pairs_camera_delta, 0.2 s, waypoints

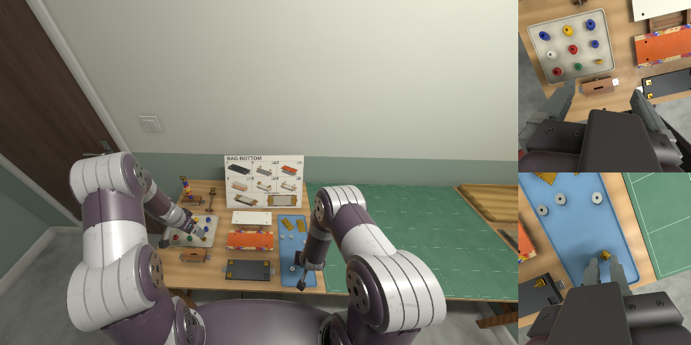R 189 376 792, 8 47 88, 97 17 -18, 20. L -273 231 765, 11 54 83, 90 29 -31, 94. Base. Camera 886, 0 -72 -69

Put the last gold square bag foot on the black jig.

R: position x=+0 y=+1 z=+2 rotation rx=+0.1 ry=-0.4 rz=-0.6 | L: position x=+0 y=+0 z=+0 | base forward=+0 left=+0 turn_left=+0.0
